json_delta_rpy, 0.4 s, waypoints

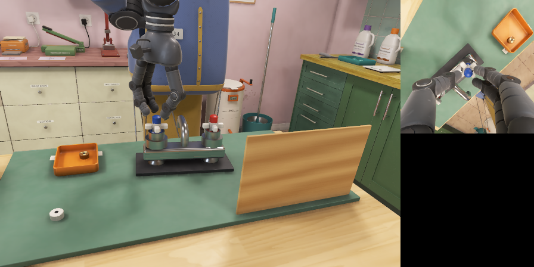R 704 -189 171, -2 -2 -100, -75 -66 3, 23, tips 0 -24 176, 15 23 178, -15 22 178. Base. Camera 1365 -271 410, -88 26 -41, 25 97 6

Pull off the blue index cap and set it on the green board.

{"arm": {"position": {"x": -0.5, "y": 0.9, "z": -13.0}, "rotation": {"roll": -0.1, "pitch": 0.0, "yaw": 0.0}, "grip": 0.16, "thumb": {"thumb_x": 0.0, "thumb_y": -0.3, "thumb_z": 0.1}, "index": {"index_x": 0.0, "index_y": 0.1, "index_z": -0.1}, "middle": {"middle_x": 0.0, "middle_y": -0.3, "middle_z": -0.3}}}
